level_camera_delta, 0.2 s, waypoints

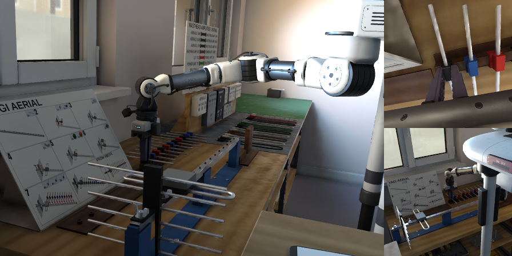R -131 358 1190, 1 100 0, 34 0 94, 13. Base. Camera 410, 1 21 98, 100 -6 0

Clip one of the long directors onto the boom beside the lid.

R500498500500500500487
